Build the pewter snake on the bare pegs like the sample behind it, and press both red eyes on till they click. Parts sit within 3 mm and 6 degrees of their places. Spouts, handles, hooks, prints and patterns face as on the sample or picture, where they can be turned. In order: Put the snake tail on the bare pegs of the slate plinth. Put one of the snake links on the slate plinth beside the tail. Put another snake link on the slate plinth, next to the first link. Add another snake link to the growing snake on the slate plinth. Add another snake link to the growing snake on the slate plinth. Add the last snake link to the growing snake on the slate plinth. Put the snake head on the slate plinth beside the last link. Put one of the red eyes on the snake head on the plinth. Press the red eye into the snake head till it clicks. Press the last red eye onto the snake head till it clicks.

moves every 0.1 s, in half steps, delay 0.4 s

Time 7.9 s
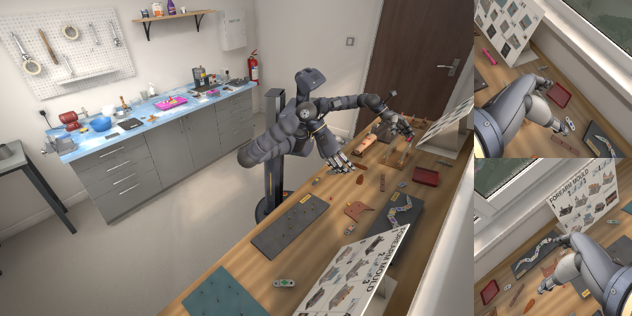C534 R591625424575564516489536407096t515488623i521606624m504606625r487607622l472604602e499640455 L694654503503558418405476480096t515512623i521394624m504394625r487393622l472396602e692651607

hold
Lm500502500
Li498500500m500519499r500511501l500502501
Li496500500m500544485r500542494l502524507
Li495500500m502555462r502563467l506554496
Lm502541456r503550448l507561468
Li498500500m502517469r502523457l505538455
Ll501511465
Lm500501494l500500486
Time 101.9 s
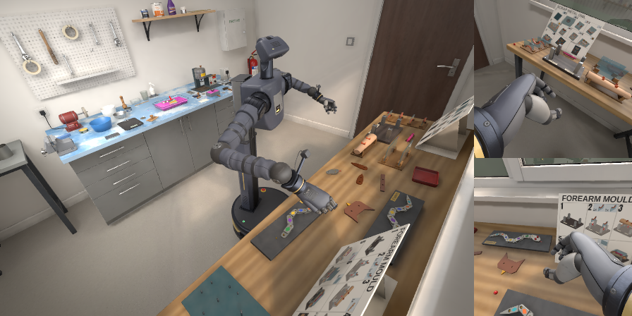C534 R572656401549579538561500421020t515523624i515571626m506543574r490540566l479539560e474631453 L651681646504561421400499494015t515474624i515432626m507457574r490460566l479461560e550623710

B452497574
B453497572
B454497570
R501502498 B458497565
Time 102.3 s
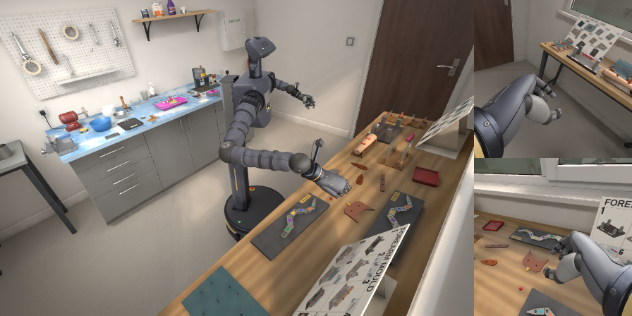C534 R590656422540579547576500435020t515523624i515571626m506543574r490540566l479539560e484631454 L617681679520561424404499473015t515474624i515432626m507457574r490460566l479461560e504623720

B463498557
B469498546
R503502497 L505500498 B476499536
R502502496 B484499524
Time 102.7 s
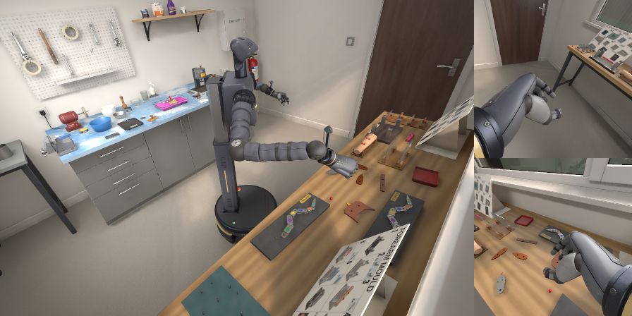C534 R605655449529579554589500454020t515523624i515571626m506543574r490540566l479539560e494631456 L574681706537561430412499453015t515474624i515432626m507457574r490460566l479461560e455623721

L505500498 B492499512
R501504498 L505500498 B500499505
B509499507
R504502500 L504502500 B519500515
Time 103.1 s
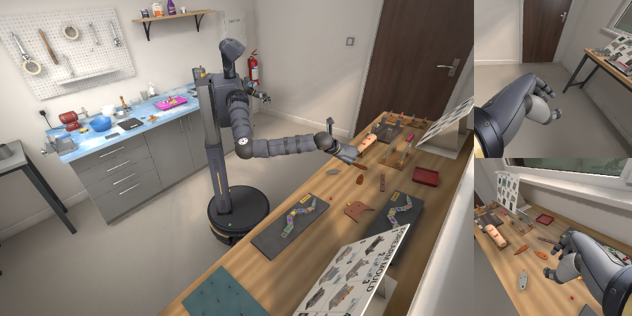C534 R610655467521579558594500466020t515523624i515571626m506543574r490540566l479539560e499631459 L545681717546561436419500441015t515474624i515432626m507457574r490460566l479461560e430623717

B527500525
R509502504 L503504503 B535500532
B543501537
B550502543
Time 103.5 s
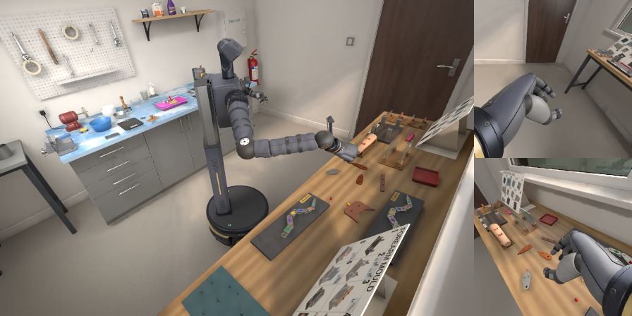C534 R613655469520579558595500468020t515523624i515571626m506543574r490540566l479539560e505631460 L544680718548561437420500440015t515474624i515432626m507457574r490460566l479461560e431623717

B555502547
R503500503 B560503550
B564503553
B566504555
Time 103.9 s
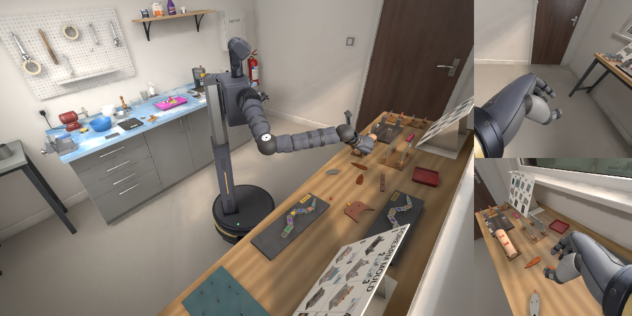C534 R641655487514579560597500477020t515523624i515571626m506543574r490540566l479539560e537631467 L548681727553561442426499432015t515474624i515432626m507457574r490460566l479461560e436623715

R501500503 B568504556
B568504555
B567504553
B565504552
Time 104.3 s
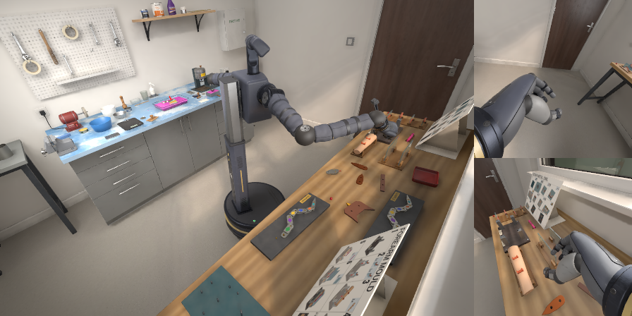C534 R683656519505579562600500492020t515523624i515571626m506543574r490540566l479539560e584631485 L554681743561561450438499422015t515474624i515432626m507457574r490460566l479461560e445623713

L497500501 B562503549
B558503544
B552503541
B545502536
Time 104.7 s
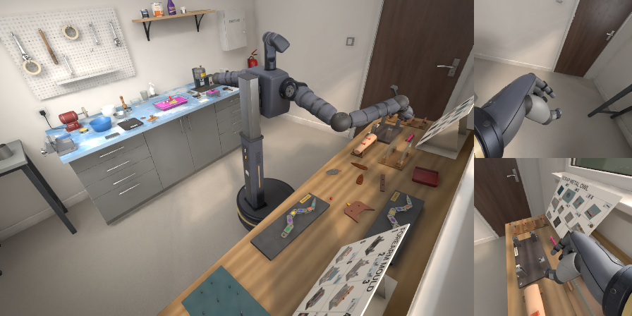C534 R722656564494579561600500510020t515523624i515571626m506543574r490540566l479539560e630631512 L556681762569561462452499412015t515474624i515432626m507457574r490460566l479461560e454623713

B538502528
R495498496 B531501522
R496498494 L499498497 B522501516
L501498498 B513501510
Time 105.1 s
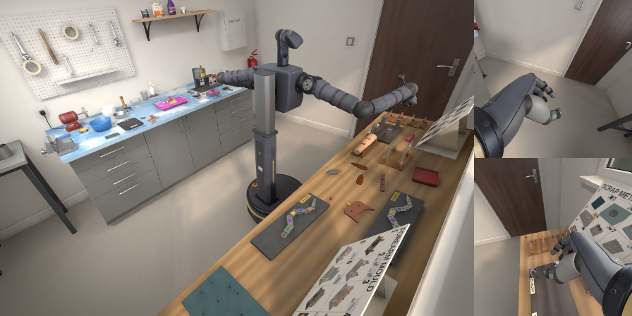C534 R748656604485579560597500523020t515523624i515571626m506543574r490540566l479539560e662631539 L556681777574561472465499406015t515474624i515432626m507457574r490460566l479461560e461623715

hold
hold
hold
hold
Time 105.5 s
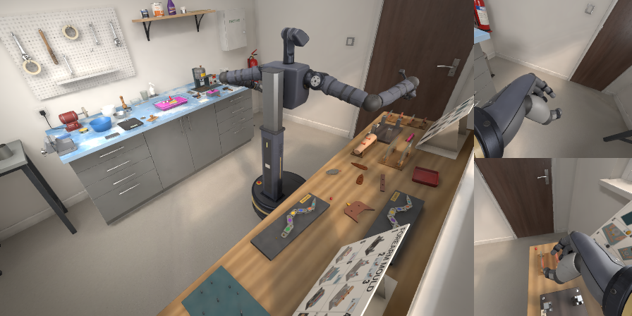C534 R759656624482579559596500530020t515523624i515571626m506543574r490540566l479539560e675631551 L556681785575561476471499404015t515474624i515432626m507457574r490460566l479461560e465623717

hold
hold
hold
hold
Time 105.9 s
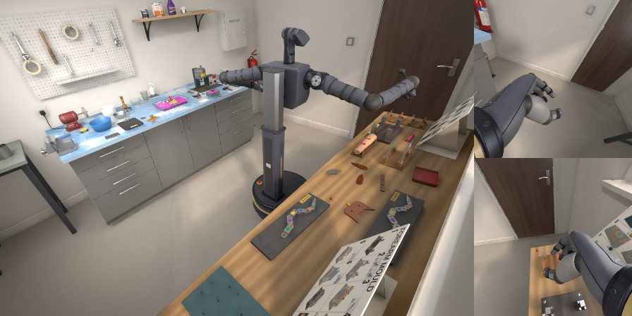C534 R758655624482579559596500530020t515523624i515571626m506543574r490540566l479539560e674631551 L556681784576561477471499404015t515474624i515432626m507457574r490460566l479461560e465623717

hold
hold
B500500500
Rt499496501i499506501
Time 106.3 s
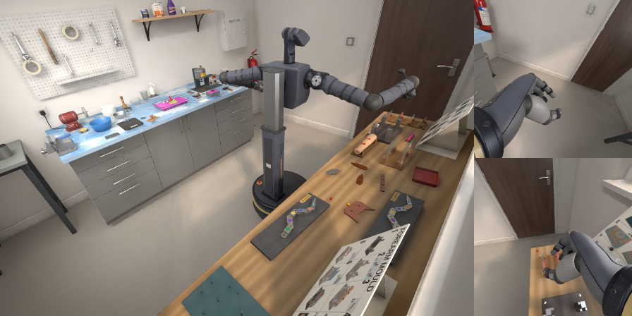C534 R758656625482579559595500530020t515523624i515571626m506543574r490540566l479539560e675631551 L556681785576561477471499404015t515474624i515432626m507457574r490460566l479461560e464623716

Rt499485502i499518501
Rt500473500i500528499
Rt501471498i501527497
Rt501479497i501517497
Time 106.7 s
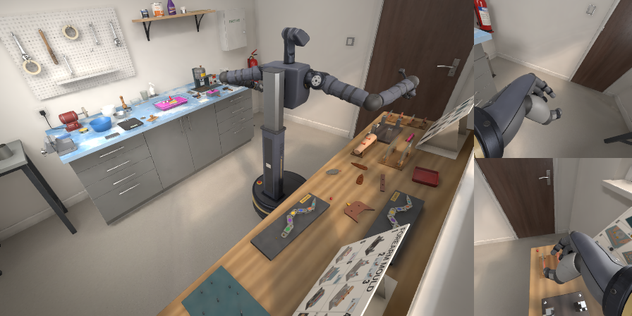C534 R758656625482579559595500530020t515523624i515571626m506543574r490540566l479539560e675631551 L556681785576561477471499404015t515474624i515432626m507457574r490460566l479461560e464623716

hold
hold
hold
hold
